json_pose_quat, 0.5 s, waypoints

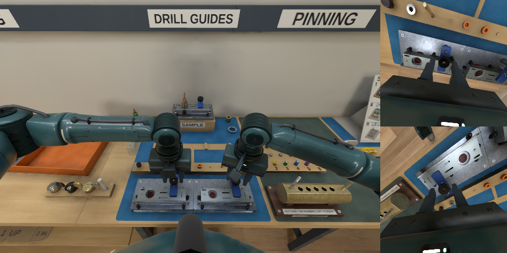R 377 -147 95, 0 0 -100, 35 94 0, 40. L 378 54 94, 0 0 -100, -1 -100 0, 40. Base. Head 0 41. Camera 114 0 545, 75 0 -66, 0 -100 0
{"right": {"position": [0.377, -0.147, 0.095], "rotation": [0.001, -0.176, -0.984, -0.001], "gripper": 0.040}, "left": {"position": [0.378, 0.054, 0.094], "rotation": [0.002, -1.000, 0.004, 0.000], "gripper": 0.040}, "base": [0.000, 0.000, 0.000], "head": [0.001, 0.722]}

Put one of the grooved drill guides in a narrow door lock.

{"right": {"position": [0.412, -0.184, 0.201], "rotation": [-0.022, -0.163, -0.986, 0.001]}, "left": {"position": [0.384, 0.094, 0.199], "rotation": [0.042, -0.992, -0.119, -0.006]}, "head": [-0.001, 0.719]}
